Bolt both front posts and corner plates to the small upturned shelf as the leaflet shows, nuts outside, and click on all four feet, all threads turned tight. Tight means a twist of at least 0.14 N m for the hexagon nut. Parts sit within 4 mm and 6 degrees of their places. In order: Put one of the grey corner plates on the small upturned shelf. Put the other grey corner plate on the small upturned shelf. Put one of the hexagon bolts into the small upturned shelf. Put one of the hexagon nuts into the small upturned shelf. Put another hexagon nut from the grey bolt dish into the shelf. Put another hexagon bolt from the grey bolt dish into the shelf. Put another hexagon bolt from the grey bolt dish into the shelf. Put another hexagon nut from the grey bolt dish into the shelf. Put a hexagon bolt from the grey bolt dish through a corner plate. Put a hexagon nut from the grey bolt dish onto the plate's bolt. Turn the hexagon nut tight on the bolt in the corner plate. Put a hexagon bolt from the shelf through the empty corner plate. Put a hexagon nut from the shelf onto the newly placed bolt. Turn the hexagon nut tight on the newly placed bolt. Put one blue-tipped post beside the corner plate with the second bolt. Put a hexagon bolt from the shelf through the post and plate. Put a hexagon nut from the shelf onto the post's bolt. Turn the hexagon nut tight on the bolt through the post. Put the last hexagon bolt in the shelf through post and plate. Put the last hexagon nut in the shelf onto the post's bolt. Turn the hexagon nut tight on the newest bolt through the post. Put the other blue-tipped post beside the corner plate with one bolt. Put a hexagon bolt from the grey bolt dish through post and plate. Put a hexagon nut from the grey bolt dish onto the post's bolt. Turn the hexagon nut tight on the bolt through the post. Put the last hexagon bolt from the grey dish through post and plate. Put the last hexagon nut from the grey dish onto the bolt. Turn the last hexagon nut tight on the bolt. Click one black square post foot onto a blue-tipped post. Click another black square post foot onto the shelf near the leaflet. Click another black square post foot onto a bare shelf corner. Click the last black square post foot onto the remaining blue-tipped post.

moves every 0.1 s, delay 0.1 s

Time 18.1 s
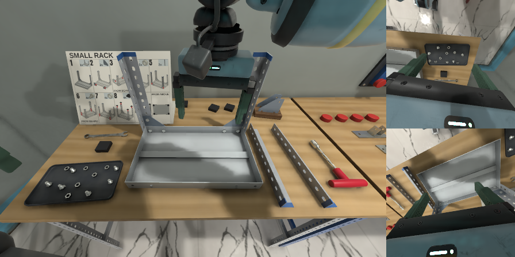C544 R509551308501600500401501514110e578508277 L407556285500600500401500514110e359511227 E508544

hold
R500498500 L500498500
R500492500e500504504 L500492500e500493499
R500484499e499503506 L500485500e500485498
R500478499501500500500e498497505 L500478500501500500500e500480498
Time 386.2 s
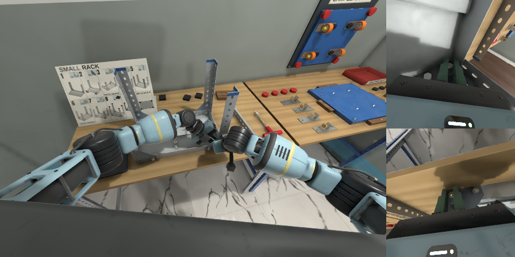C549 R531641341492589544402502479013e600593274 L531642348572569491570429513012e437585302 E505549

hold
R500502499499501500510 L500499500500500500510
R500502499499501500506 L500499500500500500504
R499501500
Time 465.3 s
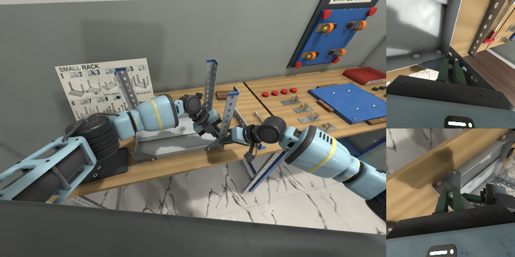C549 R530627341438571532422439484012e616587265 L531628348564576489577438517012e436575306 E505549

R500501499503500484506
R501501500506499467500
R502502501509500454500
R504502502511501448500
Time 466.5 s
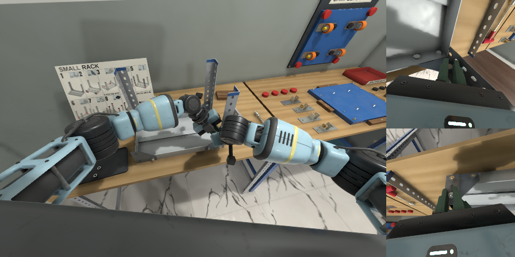C549 R531627341498589545402507480012e602581281 L531628348564576490577438517012e436575306 E505549

R496499498489500550500
R496498498491501542500
R498498499495501526500
R499499499498501508510e503501495
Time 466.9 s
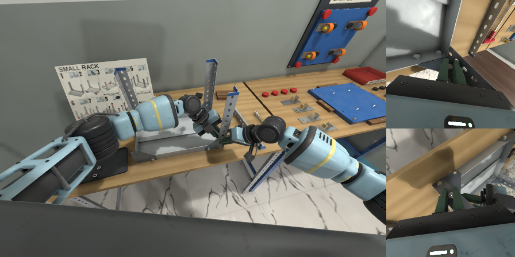C549 R530627340438572532422440484012e616588265 L531628347563577489577438517012e436575306 E505549

R500501499502500487506
R501503499506499469500
R502502501509499455500
R504501502511500448500
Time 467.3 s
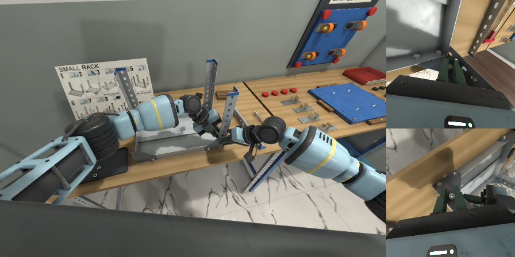C549 R530627340448579534414452482018e615586268 L531628348563577489577439517012e436575306 E505549

R504499503511501450500
R503498502510501456500e453487536
R502498500506500472500
R501499499502500491482
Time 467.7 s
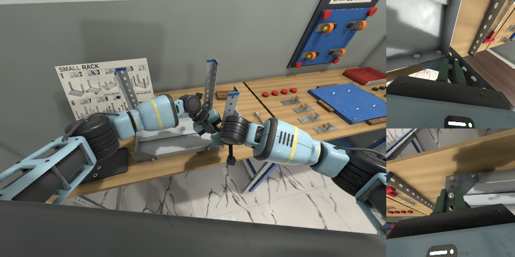C549 R532628341510588547404522480018e598579284 L531628348564576489577438517012e437575306 E505549

R501501499497500513500
R499502499493500531500
R497503498489500544500
R495502498488500552500e544514458
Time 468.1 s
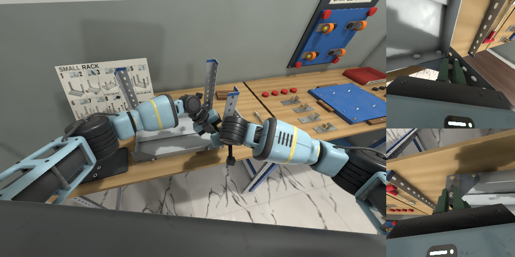C549 R532627341499589545402509480012e602580282 L531628348564576490577438517012e436575306 E505549

R495500498489500550500
R496499498491500543500
R497499499494501528500
R499499500498501510510
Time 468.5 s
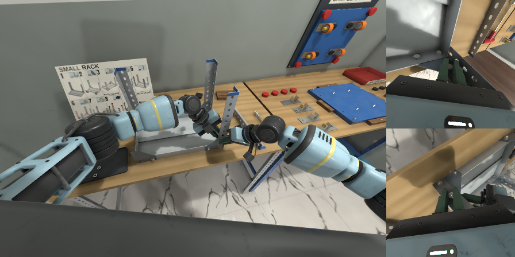C549 R530627340439573532421441483012e616587265 L531629348563577489577439517012e436575306 E505549

R499501499502500489506
R501502500506500471500
R502502501509500456500
R504502502510500448500
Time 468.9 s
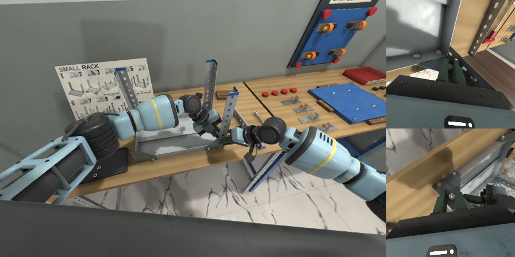C549 R530627340447578534415450482018e615585268 L531628348563577489577439517012e436575306 E505549

R504499502511500449500
R503498502510500455500e453486537
R502498501506501471500
R501499500502501489482
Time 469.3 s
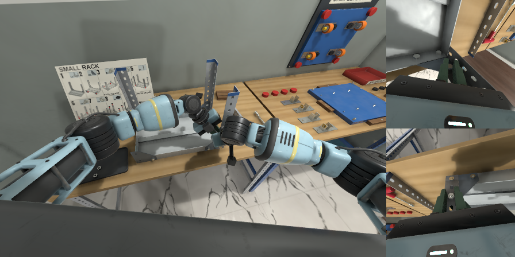C549 R532628341509588547404521480018e598579284 L531628348564576489577438517012e437575306 E505549

R501501499497500511500
R499502499493499529500
R497503498490500543500
R495502497489500552500e546514457
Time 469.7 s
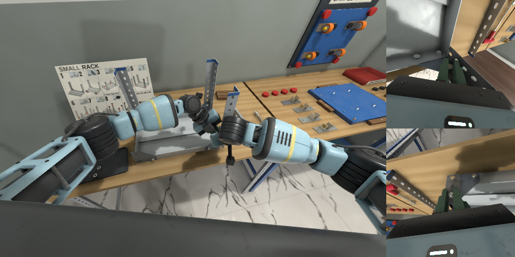C549 R532627341500589545403511480012e601580282 L531628348564576489577438517012e436575306 E505549

R496500497489500551500
R496498498490500545500
R497498499494501529500e508518477
R499499499498501511510
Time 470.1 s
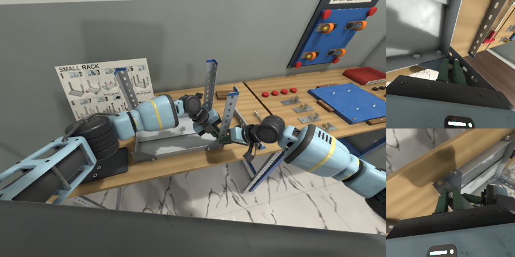C549 R530627341440573532421442483012e616586266 L531629348564576489577438517012e436575306 E505549

R499501499502500489506
R501502499505500471500
R502501501509500457500
R504502502511500448500
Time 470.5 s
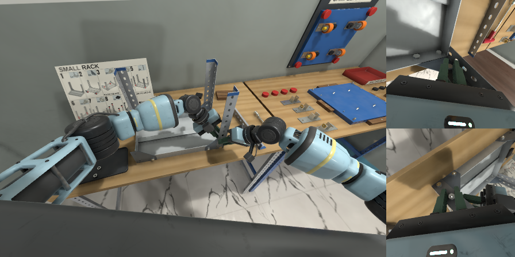C549 R530627340447578534415450482018e615586268 L531628348563577489577439517012e436575306 E505549

R504500503511500449500
R504498502510500455500
R503498500506500470500
R501499500502501489482
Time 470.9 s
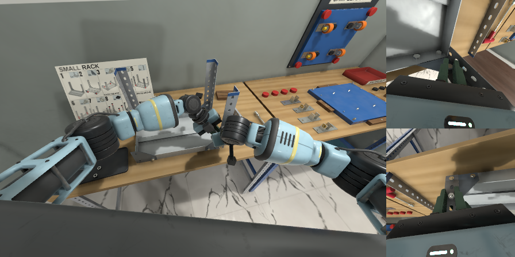C549 R532628341509588547404520480018e598580284 L531628348564576489577438517012e437575306 E505549

R500501500497501511500e512500494
R498502499493500529500
R497502498490499543500
R496502497489499552500
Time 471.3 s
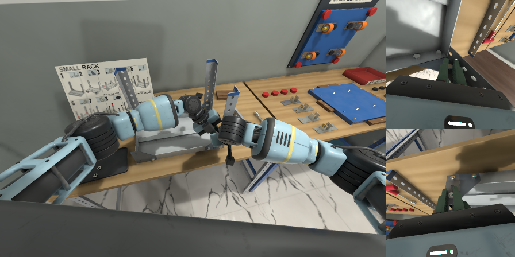C549 R532627341501589545403511481012e601580282 L531628348564576489577438517012e437575306 E505549

R496500498489500551500e536515458
R496498498491501545500e523514467
R497498499494501529500
R499500499497501512510
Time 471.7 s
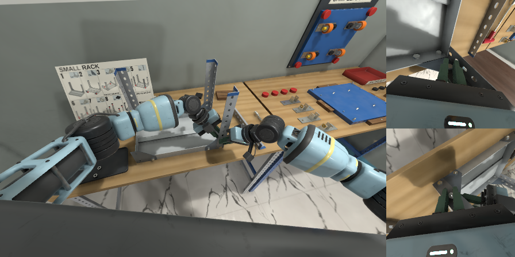C549 R530627341440573532420442483012e616587266 L531628348564576489577438517012e436575306 E505549

R500500499502500491506
R501502499505500472500
R501501501509500458500
R503502502511500449500
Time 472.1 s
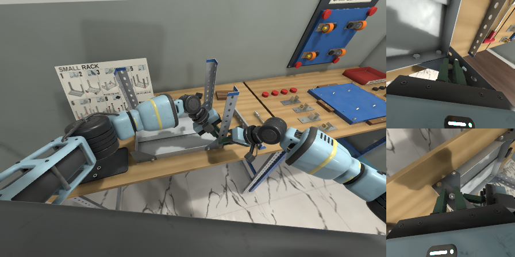C549 R530627340446577533416449482018e615586267 L531628348563577489577439517012e436574306 E505549

R505500502511500448500
R504498502510501453500
R503498501506501469500e465490524
R501499500502500487500
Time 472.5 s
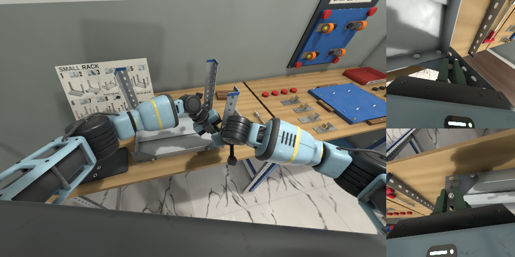C549 R532628341508588547404520480018e598580284 L531628348564576489577438517012e437575306 E505549

hold
hold
hold
R498501499496500516482
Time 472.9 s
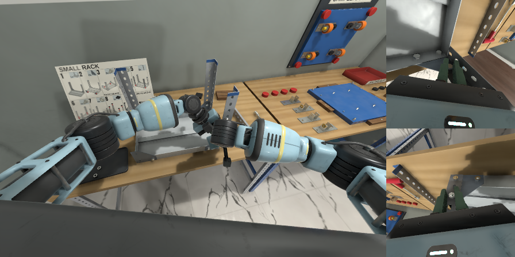C549 R532627341518585549407531481018e594578287 L531628348563577489577438517012e436575306 E505549

R498502499493500534500
R497503498490500547500
R496501497489500552500e544514457
R496499498489500550500e534514461
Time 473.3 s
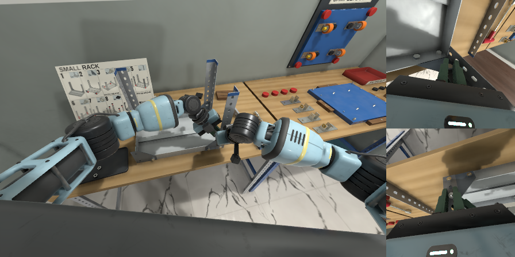C549 R531628341481589541403488480012e607582277 L531629348564576489577438517012e436575306 E505549

R496498498491500542500e518519467
R498499499495501525500e506517480
R499499499499501506510
R500502499503500485506
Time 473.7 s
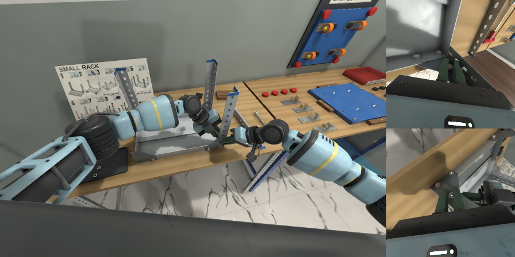C549 R530627341433567531426434485012e616589263 L531628348563577489577438517012e436575306 E505549

R501502500506500468500
R502502501509500454500
R504501502511500447500
R504499502511500450500
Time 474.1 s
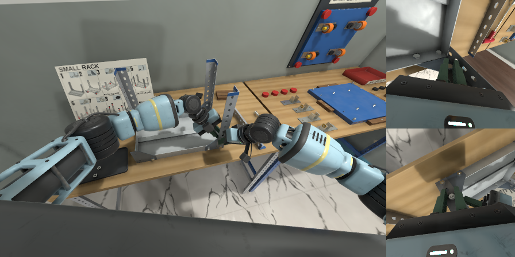C549 R530628340465586537407470480018e611584272 L531628348563577489577439517012e436575306 E505549

R504497501509501458500
R503498500505501474500
R501499500501500493482e492495507
R500502500497500515500
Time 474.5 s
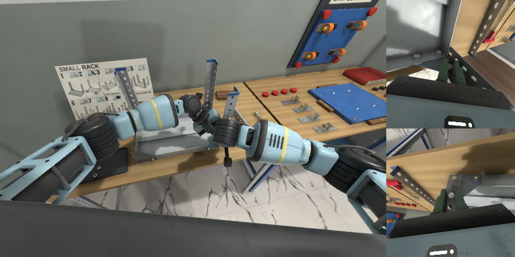C549 R532627341517586549406530481018e595580285 L531628348564576489577438517012e437575306 E505549

R498502499493500532500
R497502498490500545500
R496501498488499552500
R496500498489500550500e533514460
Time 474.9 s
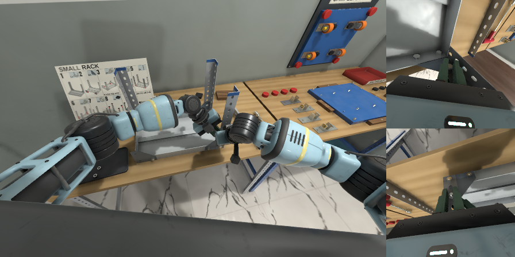C549 R531627340482589541403489480012e607583277 L531628348564576489577438517012e436575306 E505549

R496498498491501542500
R498498499495501526500
R499500499498501508510
R500501499502500487506
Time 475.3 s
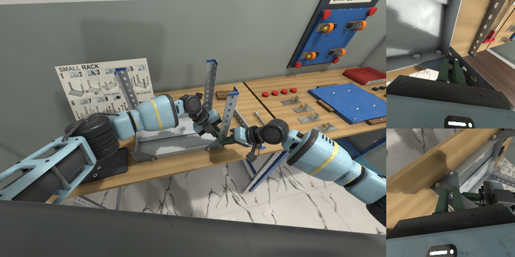C549 R530627340433568531426435485012e616589263 L531628348563577489577438517012e436575306 E505549

R501502500506499469500
R502502502509500456500
R504502502511500448500
R504499502511500449500
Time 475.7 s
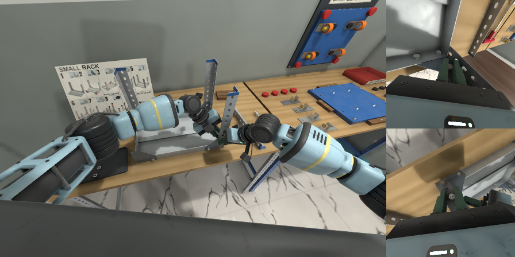C549 R530628340463586536407468481018e612584272 L531628348563577489577438517012e436575306 E505549

R504497502510501456500e454487535
R503498501506501473500e469491521
R501499500502500491482
R500501499497500513500
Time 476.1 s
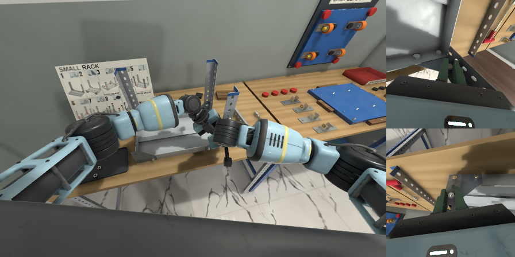C549 R532627341517586549406529481018e595579286 L531628348564576489577438517012e437575306 E505549

R499503498493500531500
R497503498489499545500
R496502497488499552500e545514458
R496500497489500550500
